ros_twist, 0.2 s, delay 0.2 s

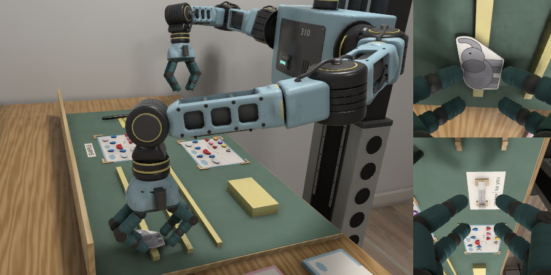R 337 -277 132, -1 26 -97, -100 0 0, 28, tips 19 -22 131, 19 22 131, -19 22 131, -19 -22 131. L 592 337 21, -1 12 -99, -100 -7 0, 33, tips 19 24 109, 19 -24 109, -19 -25 109, -19 24 109. Base. Camera 737 875 451, -36 -85 -37, -93 37 5

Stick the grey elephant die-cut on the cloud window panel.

right_twist: {linear: {x: 0.000, y: 0.000, z: 0.000}, angular: {x: 0.00, y: 0.00, z: 0.00}}
right_gripper: {position: 0.028}
right_thumb: {thumb_x: 0.000, thumb_y: 0.000, thumb_z: 0.000}
right_index: {index_x: 0.000, index_y: 0.000, index_z: 0.000}
right_middle: {middle_x: 0.000, middle_y: 0.000, middle_z: 0.000}
right_ring: {ring_x: 0.000, ring_y: 0.000, ring_z: 0.000}
left_twist: {linear: {x: 0.000, y: 0.000, z: 0.000}, angular: {x: 0.00, y: 0.00, z: 0.00}}
left_gripper: {position: 0.023}
left_thumb: {thumb_x: 0.000, thumb_y: 0.000, thumb_z: 0.000}
left_index: {index_x: 0.000, index_y: 0.000, index_z: 0.000}
left_middle: {middle_x: 0.000, middle_y: 0.000, middle_z: 0.000}
left_ring: {ring_x: 0.000, ring_y: 0.000, ring_z: 0.000}
cmd_vel: {linear: {x: 0.000, y: 0.000}, angular: {z: 0.00}}
